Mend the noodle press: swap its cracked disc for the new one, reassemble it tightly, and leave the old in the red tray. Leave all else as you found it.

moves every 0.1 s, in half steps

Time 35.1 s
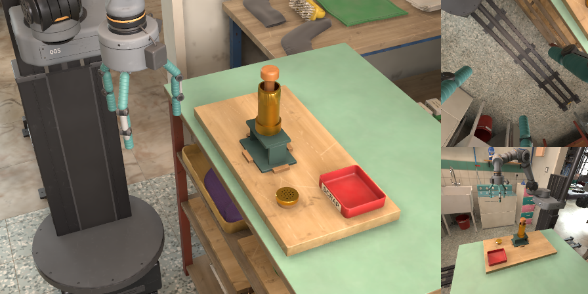C538 R461665483500600499593500536128e429580532

hold
B504500500
B514500500
B528501500
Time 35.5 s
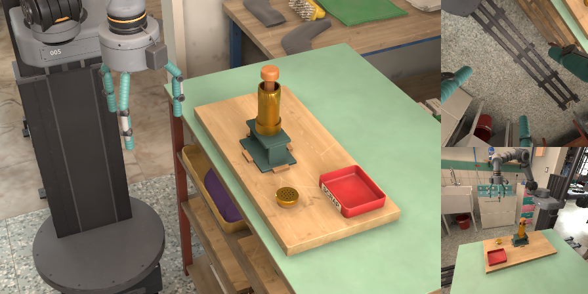C538 R462665482500600499593500536128e430580530

B541501499
B551500499
B558501499
B562502500
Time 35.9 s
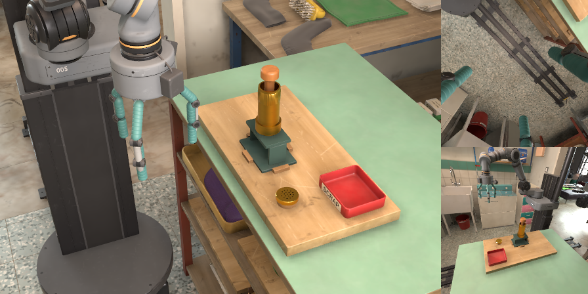C538 R471665459500600499593500536128e438580511

B562501499
B560501499
B554501499
B544501500
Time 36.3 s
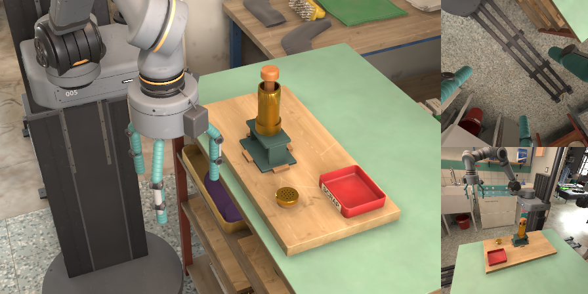C538 R480666435500600499593500536128e447580487

B532501500
B518500500
hold
hold
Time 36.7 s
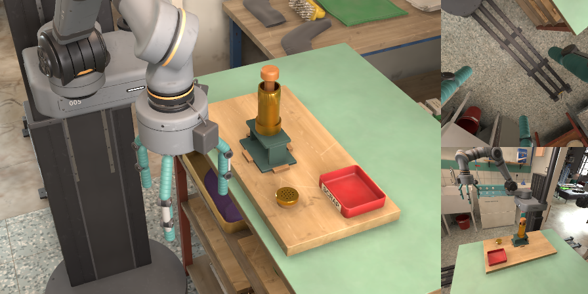C538 R483666429500600500593500536128e451580478

hold
hold
hold
hold
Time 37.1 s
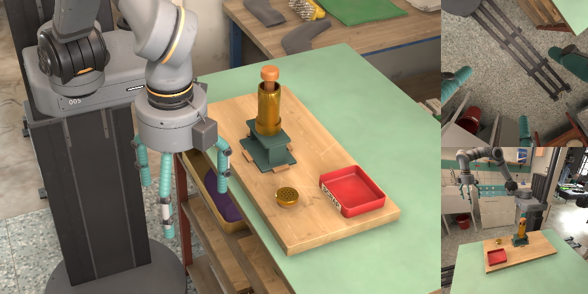C538 R482666430500600499593500536128e450580479

hold
hold
hold
R507498522500516500460
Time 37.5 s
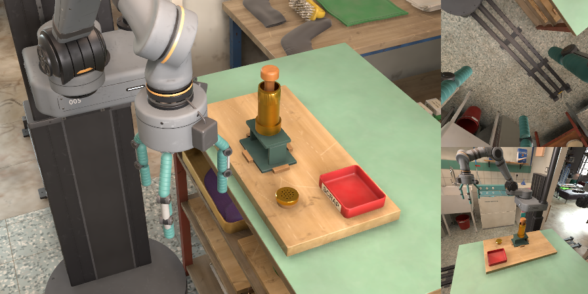C538 R482665430500600499594500535128e451580479

R517496547500530500460
R528494577500536500460
R536494594500538500460
R537494602502536501460
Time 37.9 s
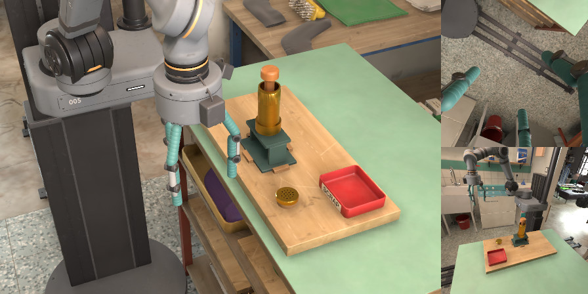C538 R489664447501600499600500508104e451576489

R536492604502536501460
R536492604502538501468
R536492604502538501500
R537494602502536501500
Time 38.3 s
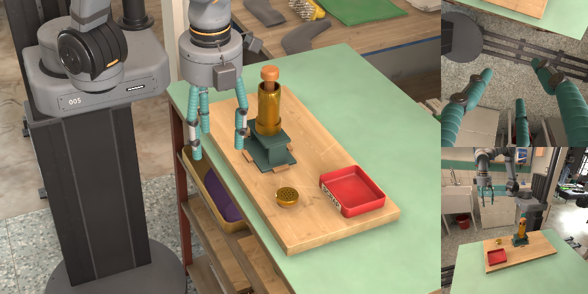C538 R497663469500600499598500481069e452572503

R537494602502536501500
R537494602502538501500
R537492602502538501500
R537492602502536501500
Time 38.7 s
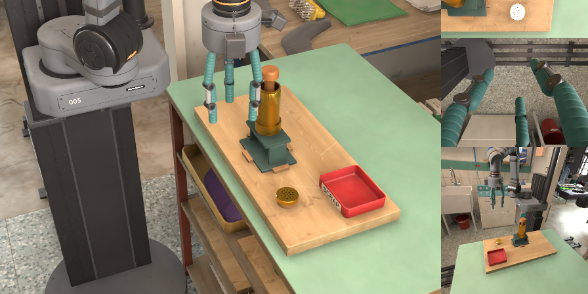C538 R505661491500600499589500455068e454570514

R537494602500536500500
R537494602500538500500
R537494602503538499500
R537494602503536499500
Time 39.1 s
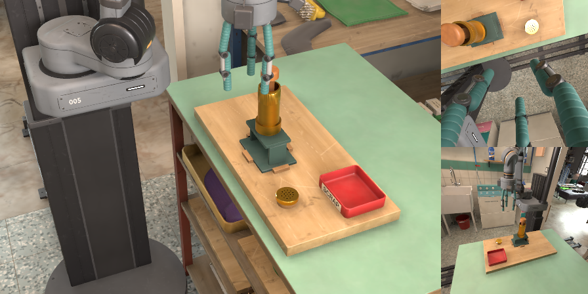C538 R514660513500600499574500432068e458570524

R539494601500536500500
R539494601500538500500
R535496596501538498500
R527496578501538498500
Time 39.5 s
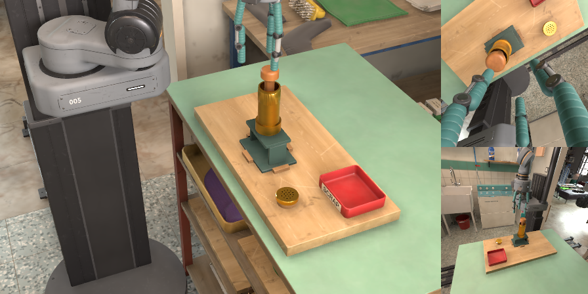C538 R522659534500600499552499415068e464570534

R519498554503534499500
R511498527503522499500
R504500508
R500500500500500500500
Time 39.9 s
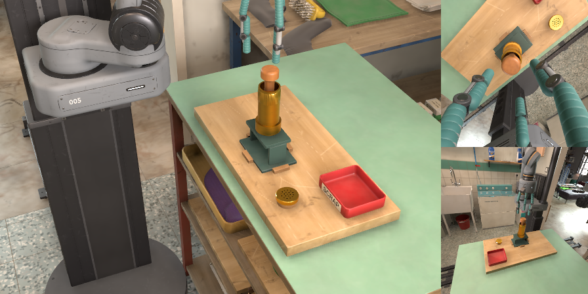C538 R524659540500600500540500408068e466570538

R498500499
hold
R502506501
R509534504500498500500
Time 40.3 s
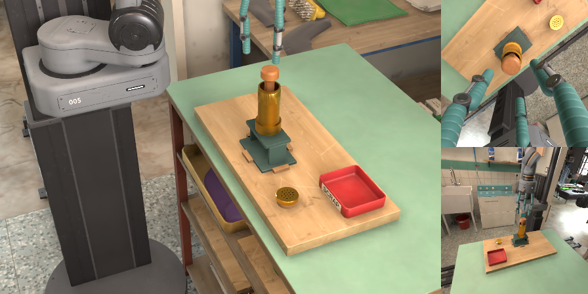C538 R524660540500600500541500409068e466570538

R517566507
R516582506500498500500
R506584502
R498578499
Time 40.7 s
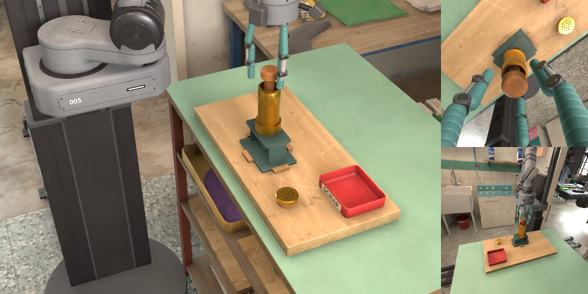C538 R526677541499600500542500409068e475572539

R498566499
R500548500
R500530500
R498514499
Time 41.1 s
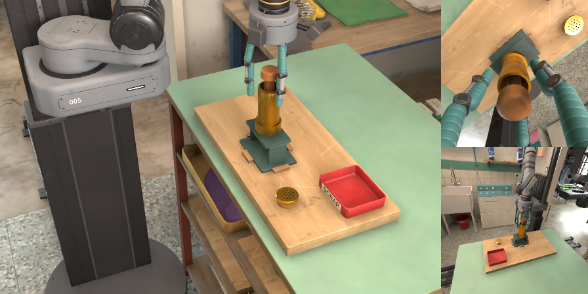C538 R526686541500600500542500409068e481574539

hold
hold
hold
R502500501500500500460
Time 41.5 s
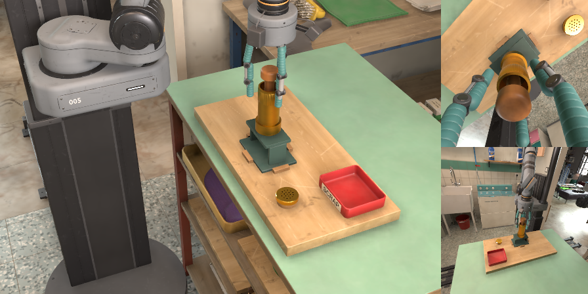C538 R526687541500600500542500409068e481574539

R502500501500500500460
R500500500500500500460
R500500500500500500460
R500500500500500500460
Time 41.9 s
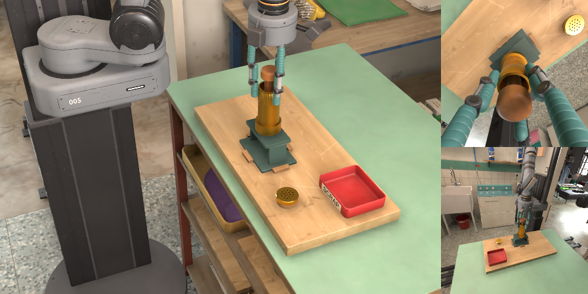C538 R526687541500600500542500409048e481574539

R501500498500500500460
R501500498500500500490
R501500498500500500490
R501500498500492500490
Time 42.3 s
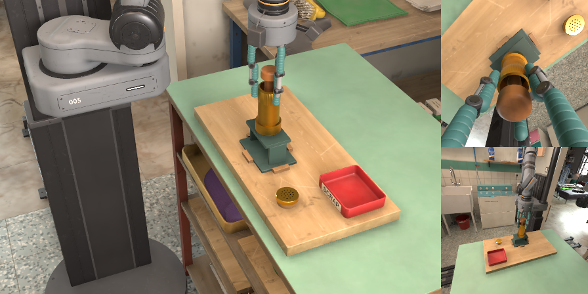C538 R526687541500600500542500409048e482574539

R501500498500454500500
R501500498500412500500
R501500498501390498500
R501500498501388498500
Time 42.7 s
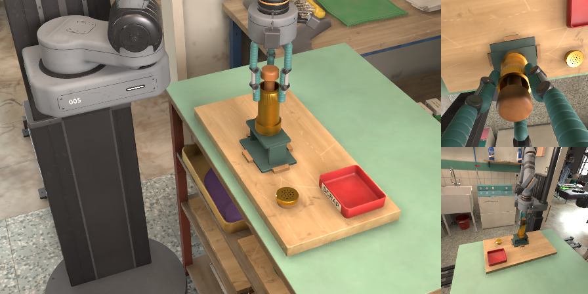C538 R526686541500600500588500452048e481574538

R501500498503386499500
R499500497503386499500
R499500497503386499500
R499500497503386499500
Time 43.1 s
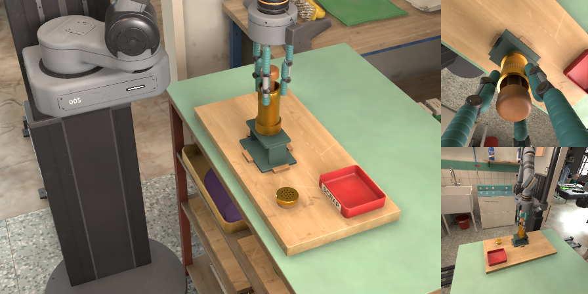C538 R526686541500600499595500533048e481575536

R499500497502386501500
R499500497502386501500
R499500497502386501500
R499500497502386501500
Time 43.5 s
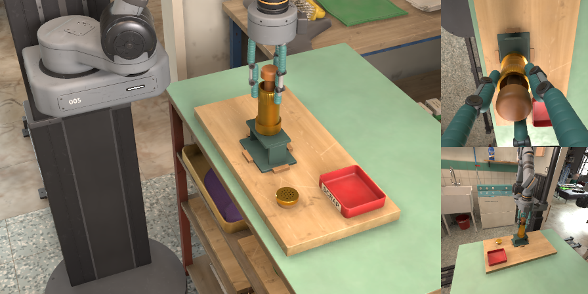C538 R526686541500600499539500592048e481575534

R499500497502386501500
R499500497502386501500
R499500497502386501500
R501500496502388501500
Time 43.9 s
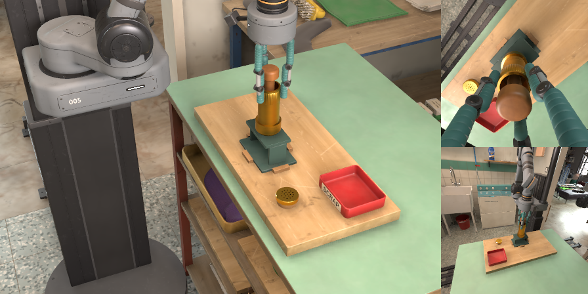C538 R526686541500600500458501591048e480576532

R501500496502386501500
R501500496502386501500
R501500496502386501500
R501500496502386501500
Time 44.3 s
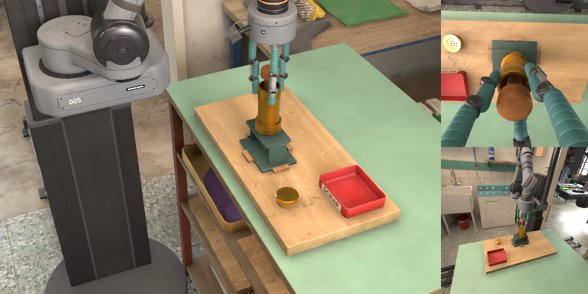C538 R526686541500600500405500530048e480577531

R501500496500386500500
R499500497500386500500
R501500496500386500500
R501500496500394500500
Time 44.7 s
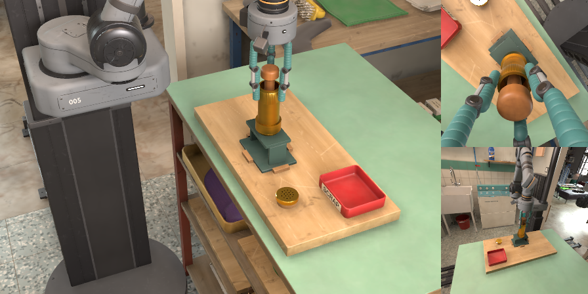C538 R526686541500600500414500450048e480577530

R501500496500434500500
R499500497500474500500
hold
hold
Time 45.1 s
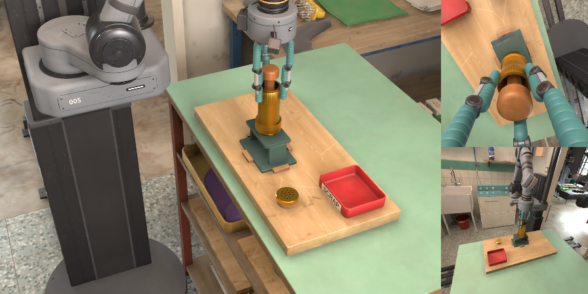C538 R526686541500600500426500433048e480578530

R501500496500502500510
R501500496500502500509
hold
hold
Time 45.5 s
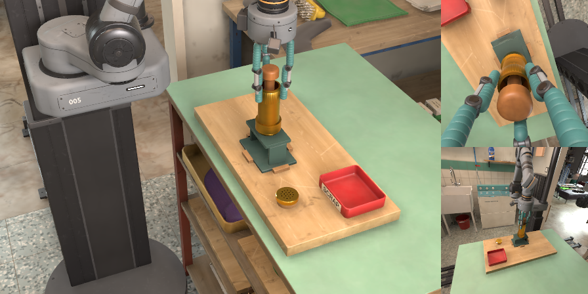C538 R526686541500600500425500434051e480578530

R501500498
hold
R499500502500508500500
R499500502500546500500
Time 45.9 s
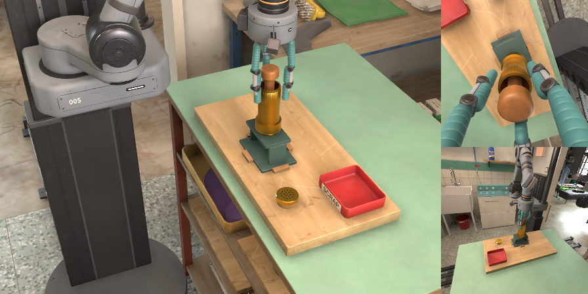C538 R526686541500600500421500438057e480578529

R500500500500588500500
R500500500500608500500
R500500500500612500500
R500500500500612500500
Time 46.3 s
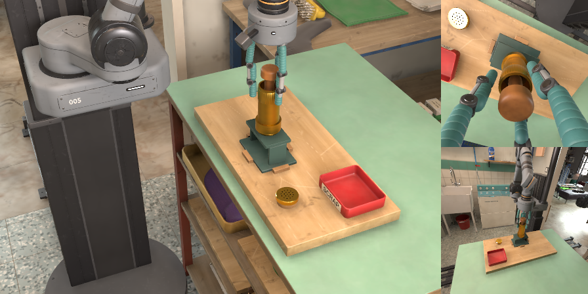C538 R526686541500600500401500512057e480577530

R500500500499612502500
R500500500497614501500
R500500500498612499500
R500500500498612499500
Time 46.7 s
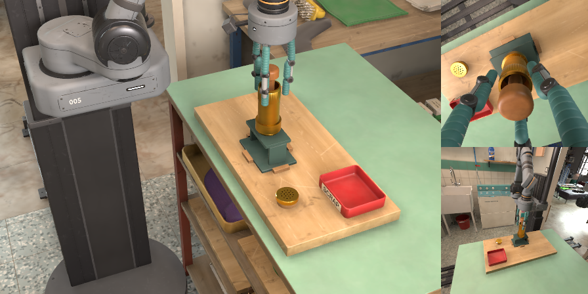C538 R526686541500600500442500582057e480576531

R500500500500612500500
R500500500500614500500
R500500500500612500500
R499500502500612500500
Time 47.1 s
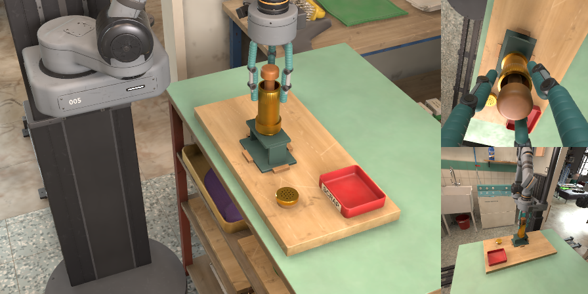C538 R526686541500600500522500598057e480576532

R500500500499612502500
R500500500497612501500
R502500501498612499500
R499500502498614499500
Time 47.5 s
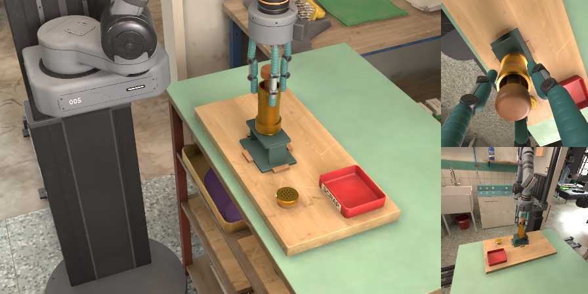C538 R526686541500600500587500549057e480575533

R499500502500614500500
R500500500500612500500
R500500500499612502500
R500500500497612501500
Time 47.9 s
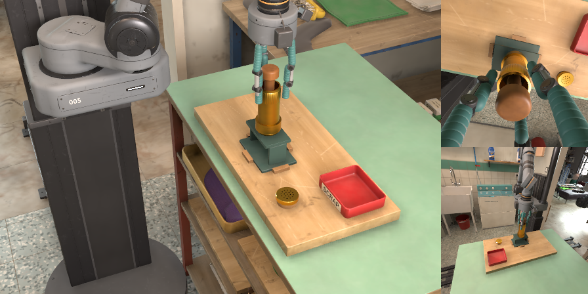C538 R526686541500600500595500468057e481575535

R500500500497612501500
R500500500498612499500
R500500500500606500500
R500500500500566500500
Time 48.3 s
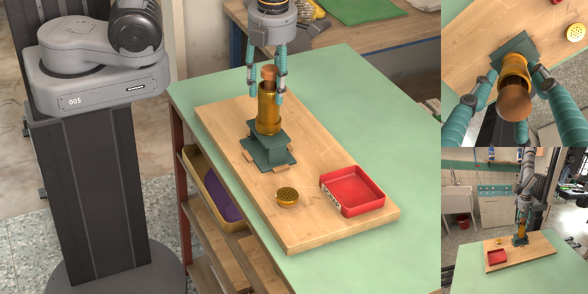C538 R526686541500600501545501411057e481574538

R500500500499524502500
hold
hold
R500500500500500500460
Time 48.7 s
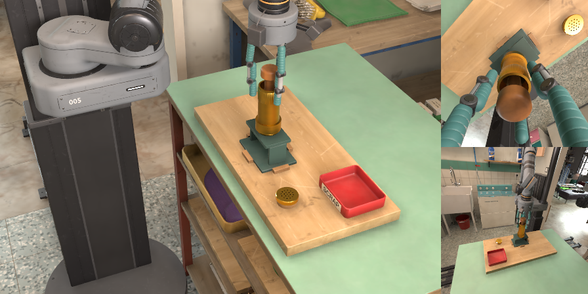C538 R526686541500600500542500409057e481574538

R500500500500500500460
R500500500500500500460
R500500500500498500460
R500500500500500500460
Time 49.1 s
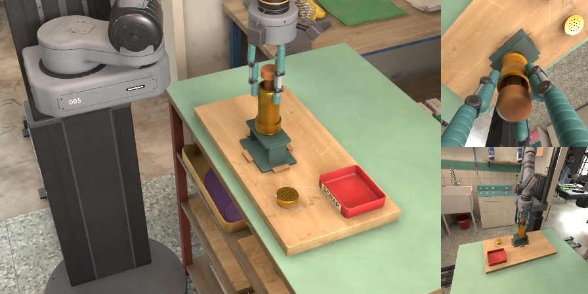C538 R526686541500600500542500409049e481574538

R500500500500500500460
R500500500500500500460
hold
hold
hold
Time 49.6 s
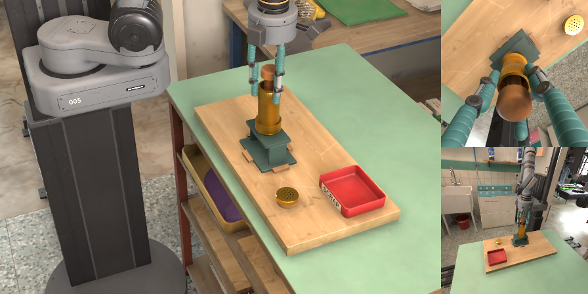C538 R526686541500600500542500409048e481574538

R500500500500492500500
R500500500500454500500
R500500500500412500500
R500500500501392498500
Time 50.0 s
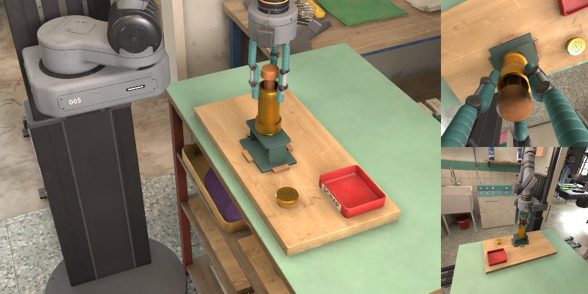C538 R526686541500600500576500435048e481574537

R500500500501388498500
R500500500503386499500
R500500500503386499500
R500500500503388499500
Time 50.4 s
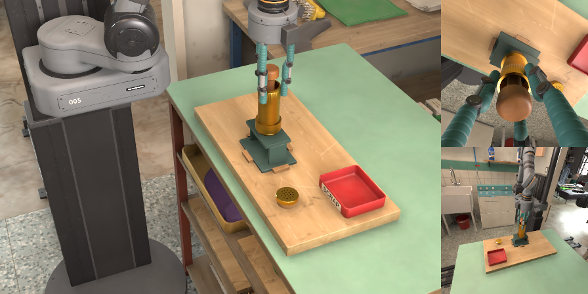C538 R526686541500600499599500513048e481575535

R500500500503388499500
R498500499503388499500
R499500497503388502500
R499500497503388502500
